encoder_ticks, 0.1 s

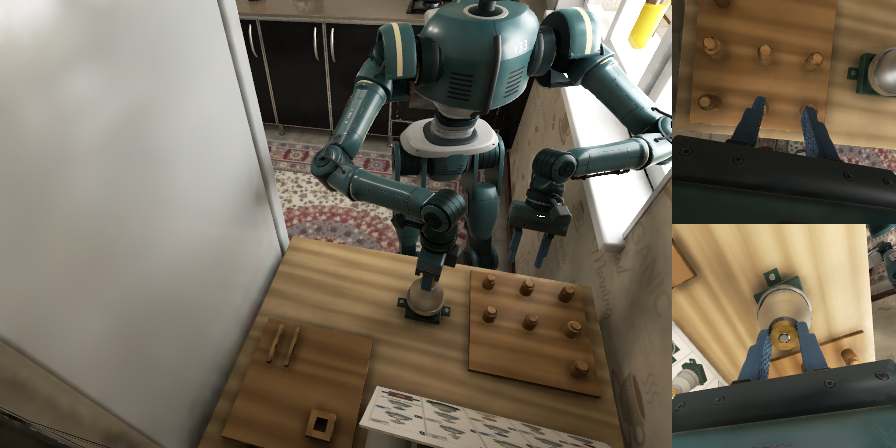R joints 61 33 -55 87 -116 105 160, 515 -202 119, 0 0 -100, -89 46 0, 31. L joints 69 25 -80 107 -131 80 56, 490 16 125, 44 -19 -88, -40 -91 -1, 43. Torso joints 436. Base. Camera 987 -394 820, -68 0 -73, 6 100 -6
2737,2428,1419,3039,729,3243,3869,31,2838,2338,1137,3262,554,2955,2681,43,436,0,0,2048

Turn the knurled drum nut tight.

2739,2427,1420,3040,730,3244,3872,21,2837,2338,1137,3262,554,2955,2681,43,436,0,0,2048
